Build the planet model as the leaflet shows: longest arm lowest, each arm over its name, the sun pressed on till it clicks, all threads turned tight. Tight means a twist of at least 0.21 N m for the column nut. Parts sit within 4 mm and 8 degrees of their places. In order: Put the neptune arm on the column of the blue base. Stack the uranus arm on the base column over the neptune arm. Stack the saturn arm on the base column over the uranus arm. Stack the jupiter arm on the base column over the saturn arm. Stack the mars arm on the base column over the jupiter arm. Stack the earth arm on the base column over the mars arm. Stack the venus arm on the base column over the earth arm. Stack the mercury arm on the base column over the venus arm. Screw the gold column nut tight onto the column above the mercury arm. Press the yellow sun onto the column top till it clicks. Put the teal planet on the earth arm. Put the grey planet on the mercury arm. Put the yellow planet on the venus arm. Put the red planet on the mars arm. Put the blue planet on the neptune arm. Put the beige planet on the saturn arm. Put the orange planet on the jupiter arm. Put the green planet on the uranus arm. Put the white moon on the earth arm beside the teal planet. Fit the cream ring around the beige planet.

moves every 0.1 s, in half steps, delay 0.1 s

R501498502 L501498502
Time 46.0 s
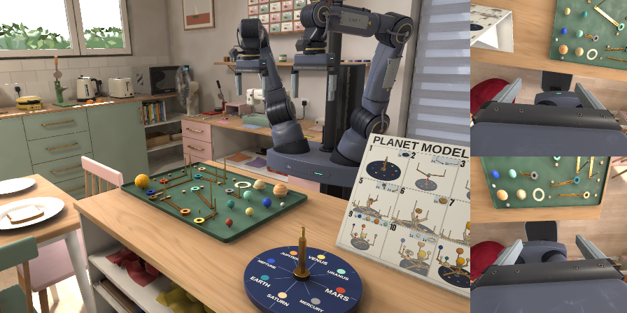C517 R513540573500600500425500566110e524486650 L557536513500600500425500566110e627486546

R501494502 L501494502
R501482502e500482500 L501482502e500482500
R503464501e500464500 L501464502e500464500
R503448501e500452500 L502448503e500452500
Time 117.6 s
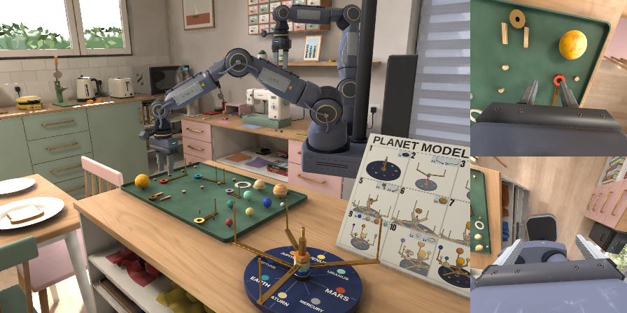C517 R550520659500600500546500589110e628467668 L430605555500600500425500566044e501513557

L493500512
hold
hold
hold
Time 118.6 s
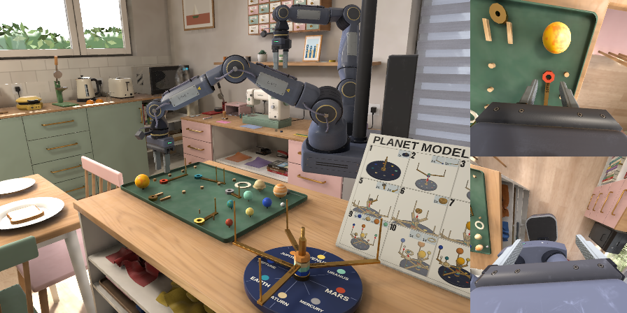C517 R551520659500600500546500589110e628467668 L428606557500600500426500567044e500514558

L502522499
L502546499
L502558499
L500548500
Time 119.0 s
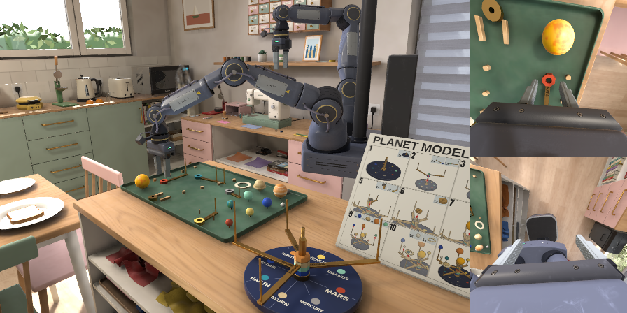C517 R551520659500600500546500589110e628467668 L428613557500600500426500567044e498519558

L503528501
hold
L503498501
L501498502500502500460
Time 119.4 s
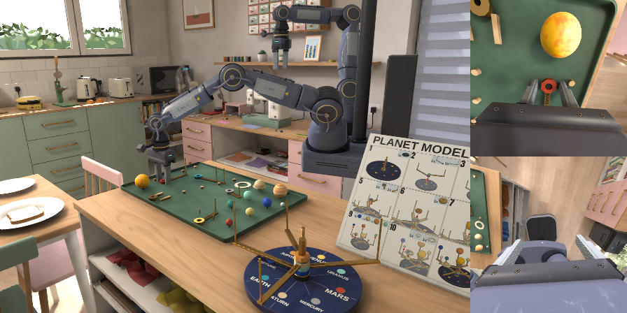C517 R551520659500600500546500589110e628467668 L428617557500600500426500567044e498521558

L502498499500502500460
L502498499500500500460
hold
L503498501500500500464
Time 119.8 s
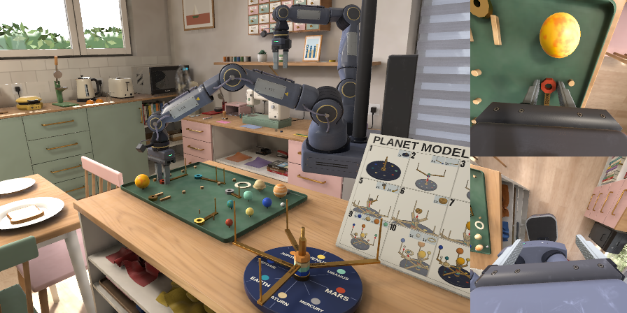C517 R551520659500600500546500589110e628467668 L428617557500600500426500568029e498521558

hold
hold
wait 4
L506470494
L513444484500504500500
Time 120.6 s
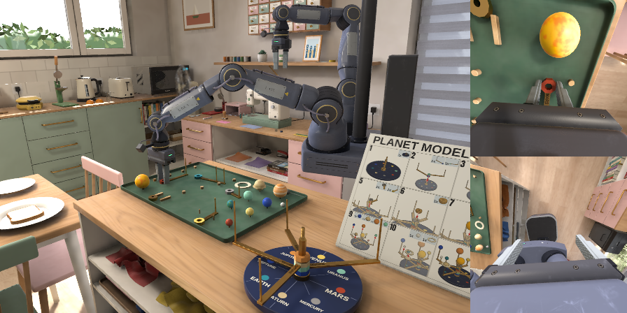C517 R550520659500600500546500589110e628467668 L429616557500600500427501568029e498520558

L530430458501512502500
L551438432500520500500
L563444407500526500500
L571448397500530500500
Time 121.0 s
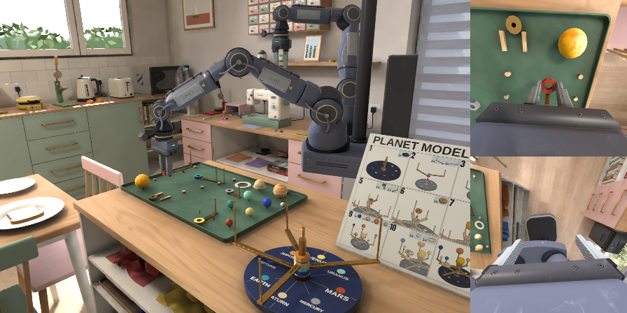C517 R551520659500600500546500589110e628467668 L437603544499600500436500577029e505504550

L576452394500530500500
L576454394499530498500
L575454392499530498500
L575454392499530498500
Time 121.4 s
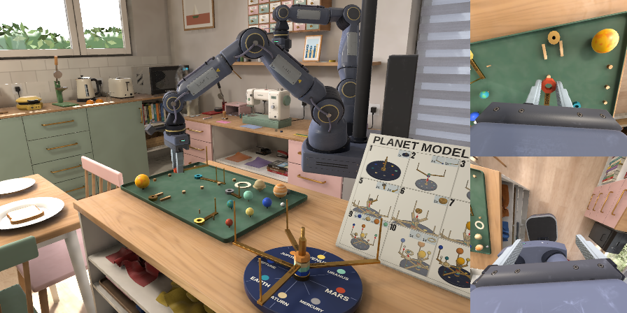C517 R551520659500600500546500589110e628467668 L452594523499600500454500589029e516491537

L575456392500530500500
L576458394500532500500
L576462391499532498500
L576464391499532498500
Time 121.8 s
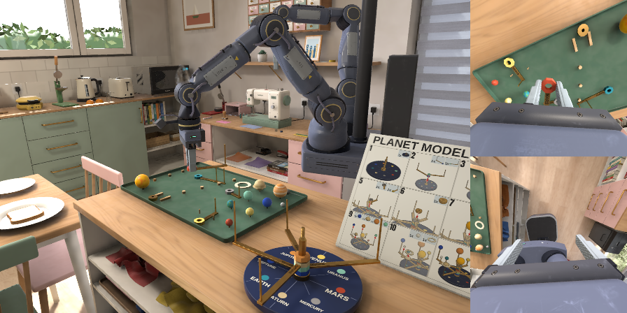C517 R551520659500600500546500589110e628467668 L467585501499600500474500597029e528484526

L575470392499532498500
L575472392500530500500
L576478391500530500500
L577480388500532500500
